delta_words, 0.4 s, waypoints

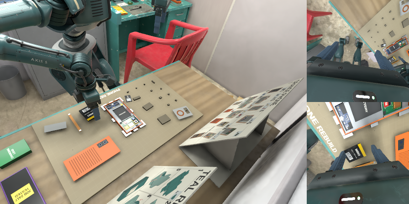R -170 567 472, 6 100 -1, 54 -4 -84, 77. L 70 341 794, 0 100 0, -25 0 -97, 110. Base. Camera 614, 9 72 69, 99 -12 0

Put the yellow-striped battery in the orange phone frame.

R left 20 down 6 away 5 ccw 13 tipleft 4 L right 0 B500500500
